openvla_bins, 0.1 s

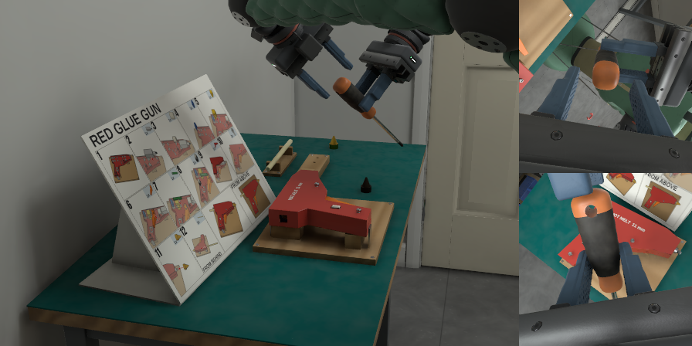R 184 -130 1322, -59 80 -8, -46 -26 85, 30. L 132 -169 1283, 67 55 50, 63 -78 0, 55. Base. Camera 594, -3 -93 -36

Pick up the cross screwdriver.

128 128 128 128 128 128 47 133 132 132 128 128 128 128 128 128 128
